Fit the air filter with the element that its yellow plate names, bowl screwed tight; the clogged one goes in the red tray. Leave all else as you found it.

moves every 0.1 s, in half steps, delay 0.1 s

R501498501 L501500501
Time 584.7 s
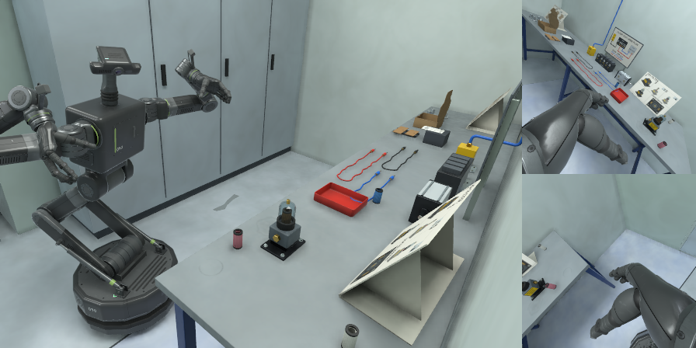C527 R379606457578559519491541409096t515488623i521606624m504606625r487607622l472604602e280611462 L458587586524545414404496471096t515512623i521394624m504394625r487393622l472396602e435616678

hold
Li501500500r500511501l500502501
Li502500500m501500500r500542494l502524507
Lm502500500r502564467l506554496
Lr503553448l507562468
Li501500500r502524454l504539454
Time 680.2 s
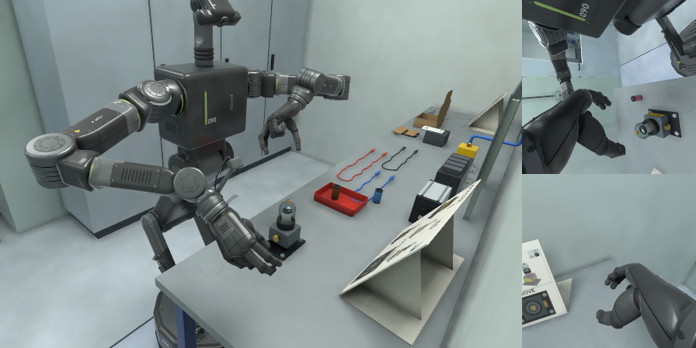C527 R511618383570569518525500403050t515514624i524579625m506579625r490541566l479539559e393581408 L521593472515579441599487507081t515501625i524405626m506405626r490460566l479461559e577565564

L500494510
hold
hold
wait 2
L499498503
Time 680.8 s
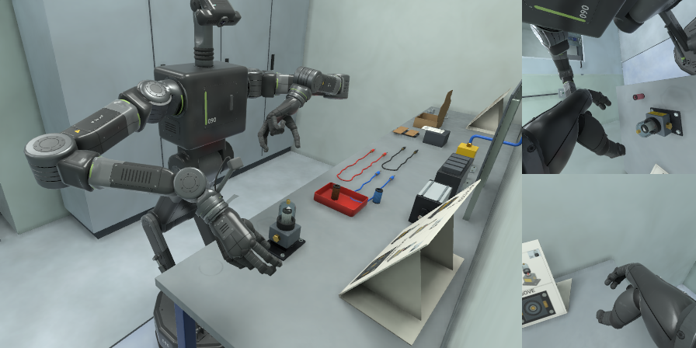C527 R511618383570569518525500403050t515514624i524579625m506579625r490541566l479539559e393581408 L521592473516578440599487509081t515501625i524405626m506405626r490460566l479461559e577565565

L499498503498500501500
hold
hold
hold
hold
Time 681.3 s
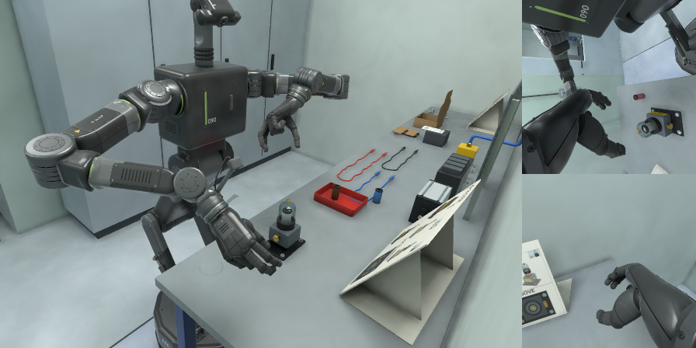C527 R511618383570569518525500403050t515514624i524579625m506579625r490541566l479539559e393581408 L521592473516578439599487509081t515501625i524405626m506405626r490460566l479461559e577565566

hold
hold
hold
hold
hold
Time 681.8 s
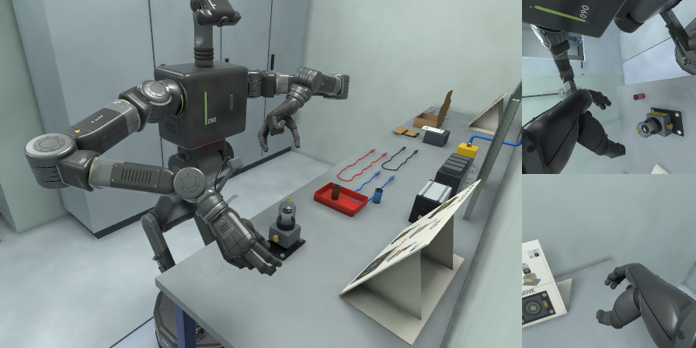C527 R511618383570569518525500403050t515514624i524579625m506579625r490541566l479539559e393581408 L521592473516578439599487509081t515501625i524405626m506405626r490460566l479461559e577565566

done
